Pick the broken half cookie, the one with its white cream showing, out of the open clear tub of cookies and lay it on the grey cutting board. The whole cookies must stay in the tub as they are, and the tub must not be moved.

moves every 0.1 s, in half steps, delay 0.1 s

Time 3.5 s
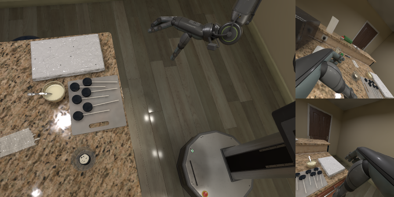C567 R534660375444582490432461562114t518487647i525624648m505625649r485625645l467623622e612561408 L531673203461536585591502541114t518513647i525376648m505376649r485375645l467377622e640713159

R504496499 L504498499
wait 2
R502496501
R501494504499500502500
R501492506
R500490508
R500490510499498502500 L502498500
R498488511497498503500
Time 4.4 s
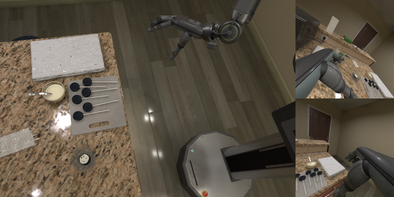C567 R534659376444582490432461562114t518487647i525624648m505625649r485625645l467623622e615564412 L531673203461536585591502541114t518513647i525376648m505376649r485375645l467377622e640713159

R498488511497498505500
R498488511495498505500
R498490509495498505500
R498490509495496505500
R496490507495496505500
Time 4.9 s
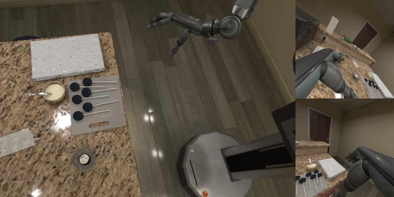C567 R533657378442580486432461562114t518487647i525624648m505625649r485625645l467623622e621573423 L531673203461536585591502541114t518513647i525376648m505376649r485375645l467377622e640713159

R495492505493496506500
R495492503493494506500
R494494499493494506500
R493494498493492506500e526596549
R493496496493492506500e521592544
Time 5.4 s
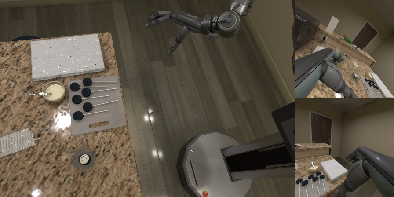C567 R531656378440577481431462562114t518487647i525624648m505625649r485625645l467623622e627588433 L531673203461536585591502541114t518513647i525376648m505376649r485375645l467377622e640713159

R491496490493492506500e522608548
R491498488493490506500e513606536
R490498484493490506500e509606531
R489498482493490506500e502608524
R489498480494490508500e501608520
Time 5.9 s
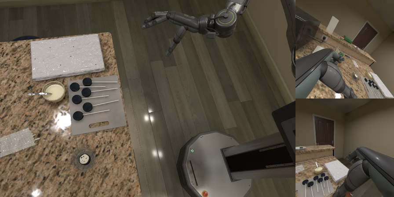C567 R528656376439575474429462559114t518487647i525624648m505625649r485625645l467623622e630608441 L531673203461536585591502541114t518513647i525376648m505376649r485375645l467377622e640712159

R489498478494490508500e497606515
R488498476494490508500e494602510
R490498474493490506500
R490498474495490505500
R492496475495492505500
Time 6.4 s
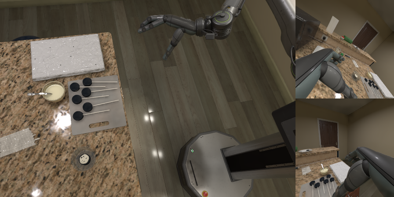C567 R525656371438571466426462556114t518487647i525624648m505625649r485625645l467623622e629626443 L531673203461536585591502541114t518513647i525376648m505376649r485375645l467377622e640713159

R492498477497492505500
R495496481497494505500
R496498484497494505500
R497496486
R500496490
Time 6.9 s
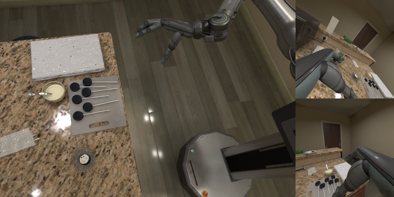C567 R523656366438568462425461553114t518487647i525624648m505625649r485625645l467623622e627636442 L531673203461536585591502541114t518513647i525376648m505376649r485375645l467377622e640713159

hold
hold
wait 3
R504496499
R506494499
hold
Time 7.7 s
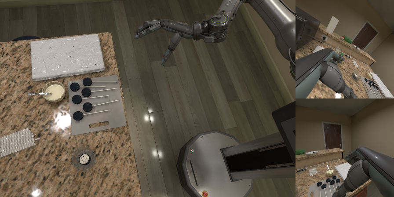C567 R522656365438568461425461553114t518487647i525624648m505625649r485625645l467623622e626638442 L531673203461536585591502541114t518513647i525376648m505376649r485375645l467377622e640713159

hold
hold
hold
Ri499500500m500497500
Ri497500500m500477497r500485501l500496502
Ri495500500m501444479r500454492l503468508
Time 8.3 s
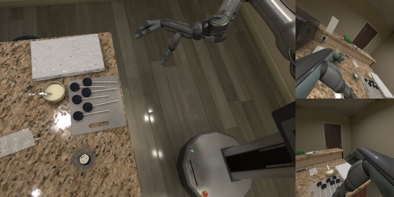C567 R523656365438568461425461553114t518487647i524624648m505618649r485622645l467622623e626637442 L531673203461536585591502541114t518513647i525376648m505376649r485375645l467377622e640713159

Ri494500500m502434451r502428461l507434492
Rm502454446r503440441l509429458
Rm502483462r503471448l505457444
Rm501497485r501494474l502489460
Rm500500495
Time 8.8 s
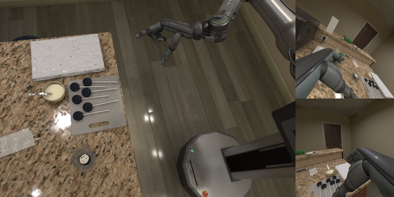C567 R523656365438568461425461553083t518487647i518624648m507552590r488547584l475545577e626637442 L531673203461536585591502541114t518513647i525376648m505376649r485375645l467377622e640713159

Rt500501500i500496501m500500498r500501494l500502494
R501498494500498500500t500504501i500491501m500500499r500501495
R493500487501496498500t500507501i500488501
R481502474503492495500t500509501i500488501
R468504460505490495500t500511500i500489500
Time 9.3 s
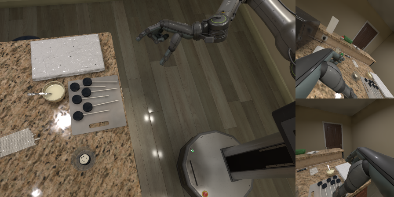C567 R521656364439569460423461551070t518494648i518611649m507552589r488548579l474547571e624642441 L531673203461536585591502541114t518513647i525376648m505376649r485375645l467377622e640713159

R456508445504486493500t500511500i500489500
R447514433506484490500t500511500i500489500
R439518424505482488500t500510500i500489500
R435520419507480488500t500511500i500489500
R435522417507480488500t500511500i500489500
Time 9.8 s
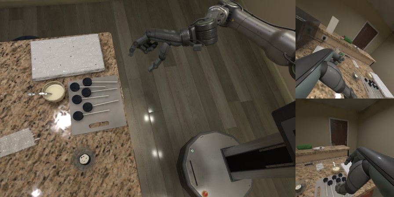C567 R511660351449574457416465541044t518511648i518594649m507552589r488548579l474547571e606671425 L531673203461536585591502541114t518513647i525376648m505376649r485375645l467377622e640713159

R437524417508480490500t500510500i500489500
R437528418508480490500t500510500i500489500
R438530420506480490500t500510500i500495500
R436532421506480490500t500510500i500495500
R436534421506482490500t500510500i500496500
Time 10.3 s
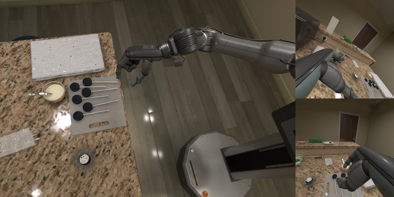C567 R498666334461580454408470526023t518526648i518581649m507552588r488548579l474547571e589687400 L531673203461536585591502541114t518513647i525376648m505376649r485375645l467377622e640713159

R436536421508482490500t500503499i500493499m500500499r500500499l501500499
R438538422508482490500t499500500i499500500m500499500r500501500l501500500
R439540424508482490500t499501500i499500500m500500501r500501500
R439542426506482490500t500505499i500496499m500501500r500501500
R439544426505482488500t500501500i499500500m500501500r500499500
